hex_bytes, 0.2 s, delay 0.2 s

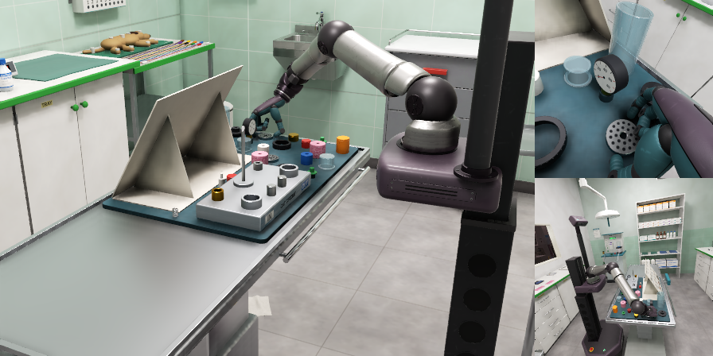R -4 621 1886, 3 93 -38, -100 0 -6, 35, tips 15 12 111, 15 81 112, 7 44 74, -10 40 66, -21 39 59. Base. Camera 635, 0 37 93, 100 0 0

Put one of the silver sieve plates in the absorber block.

8018017FB800800800B0080F83E7CA80A7C67CB800800800800800800800800800800800800
